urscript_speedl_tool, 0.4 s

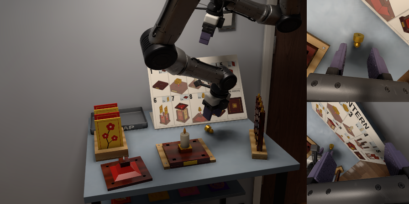R 213 224 1298, -25 94 24, 35 -14 92, 94. L 206 503 1122, -20 94 27, 81 0 58, 42. Base. Camera 593, -2 36 93, 100 6 0

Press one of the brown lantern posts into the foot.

speedl(in_tool([0.000, 0.000, 0.000, 0.00, 0.00, 0.00]), a=5) # right
rq_move(0) # right
speedl(in_tool([-0.097, 0.005, -0.187, -0.20, -0.03, 0.56]), a=5) # left
rq_move(149) # left
set_base([0.000, 0.000, 0.000])
